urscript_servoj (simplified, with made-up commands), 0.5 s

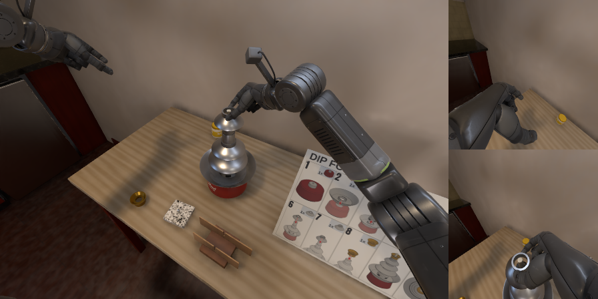R joints 64 12 -49 92 46 -72 72, 542 95 339, -3 66 -75, 100 5 0, 22, tips 15 21 124, 15 72 125, 6 45 63, -10 43 56, -22 42 51. L joints 105 78 -84 95 -101 61 -103, 539 435 443, 43 -51 -74, -74 -68 4, 49, tips 15 -2 124, 15 -90 126, 6 -44 74, -10 -40 66, -21 -39 60. Torso joints 387. Base. Head 11 45. Camera 73 18 662, 70 14 -70, 20 -98 0
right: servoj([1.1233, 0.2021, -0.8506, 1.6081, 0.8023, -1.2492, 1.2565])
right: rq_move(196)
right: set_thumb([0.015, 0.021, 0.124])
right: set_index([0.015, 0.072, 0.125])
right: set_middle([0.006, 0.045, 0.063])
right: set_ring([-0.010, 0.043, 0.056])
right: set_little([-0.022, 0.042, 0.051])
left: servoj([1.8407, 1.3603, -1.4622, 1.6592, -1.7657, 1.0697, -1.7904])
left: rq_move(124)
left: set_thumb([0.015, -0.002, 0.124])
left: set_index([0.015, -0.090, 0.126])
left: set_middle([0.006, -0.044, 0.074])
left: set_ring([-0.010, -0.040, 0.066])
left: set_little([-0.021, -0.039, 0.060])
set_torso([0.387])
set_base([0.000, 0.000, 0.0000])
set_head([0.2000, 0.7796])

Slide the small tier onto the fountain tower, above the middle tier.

right: servoj([1.1084, 0.2069, -0.8540, 1.6138, 0.7942, -1.2401, 1.2547])
right: rq_move(237)
right: set_thumb([0.016, 0.032, 0.122])
right: set_index([0.017, 0.062, 0.123])
left: servoj([1.8400, 1.3611, -1.4623, 1.6583, -1.7650, 1.0689, -1.7912])
left: set_thumb([0.015, -0.003, 0.124])
left: set_middle([0.007, -0.044, 0.074])
